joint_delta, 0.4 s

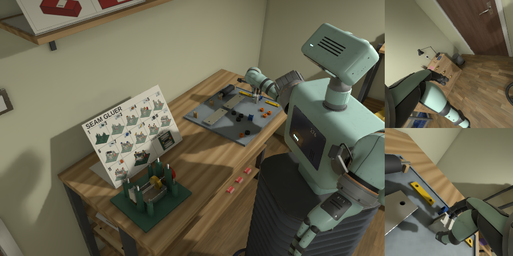R joints -30 30 67 86 42 -109 108, -96 -740 50, 1 0 -100, -78 -62 -1, 38, tips 12 14 104, 18 65 105, 3 65 105. L joints 116 119 -70 127 137 -115 92, 316 390 476, 0 0 -100, -94 -34 0, 81, tips 13 10 103, 18 -89 104, 3 -90 105. Torso joints 307. Base. Camera 608 659 992, -18 -77 -61, -97 23 0

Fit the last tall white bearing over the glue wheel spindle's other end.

R500501500498499502499489t500505500i500495500m500495500 B500500500
